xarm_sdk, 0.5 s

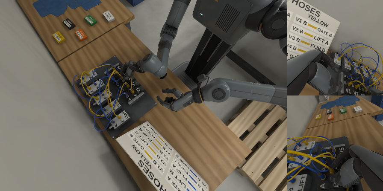R 626 -130 80, 73 -1 -68, -29 -91 -30, 0, tips 15 36 123, 25 59 125, 6 45 63, -14 42 56. L 556 118 189, 20 -86 -47, -92 -33 21, 11, tips 17 -28 123, 25 -65 125, 6 -44 75, -13 -40 67. Base. Camera 729 240 754, -18 -29 -94, -78 62 -5
right.set_servo_cartesian([626.2, -130.3, 80.2, -156.1, -41.9, -34.0])
right.set_gripper_position(0)
right.move_thumb(15.0, 36.4, 123.5)
right.move_index(24.6, 59.0, 125.0)
right.move_middle(5.6, 44.6, 63.2)
right.move_ring(-13.5, 42.5, 56.0)
left.set_servo_cartesian([556.3, 117.8, 189.1, 155.6, -59.1, -49.1])
left.set_gripper_position(95)
left.move_thumb(16.9, -27.5, 123.3)
left.move_index(25.2, -65.5, 125.0)
left.move_middle(5.6, -44.0, 74.7)
left.move_ring(-13.1, -40.0, 66.7)
base.move(0.0, 0.0, 0.0)

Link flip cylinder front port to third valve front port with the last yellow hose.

right.set_servo_cartesian([625.6, -130.7, 68.5, -156.1, -42.0, -34.0])
right.move_thumb(17.4, 47.3, 120.5)
right.move_index(23.6, 47.9, 120.9)
right.move_middle(5.6, 44.6, 63.1)
right.move_ring(-13.4, 42.5, 56.0)
left.set_servo_cartesian([556.4, 117.7, 189.1, 155.6, -59.1, -49.1])
left.set_gripper_position(96)
left.move_thumb(16.8, -27.6, 123.3)
left.move_index(25.0, -64.7, 124.5)
left.move_middle(5.6, -44.0, 73.9)
left.move_ring(-13.2, -39.9, 66.8)
